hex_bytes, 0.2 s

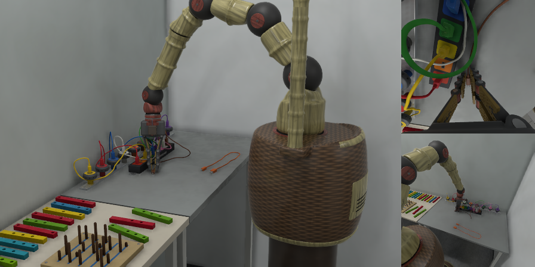R -185 712 2000, 0 98 -18, 100 0 1, 11. Base. Camera 734, 0 28 96, 100 0 0

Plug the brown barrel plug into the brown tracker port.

7F07FD788800800800FFF800800800
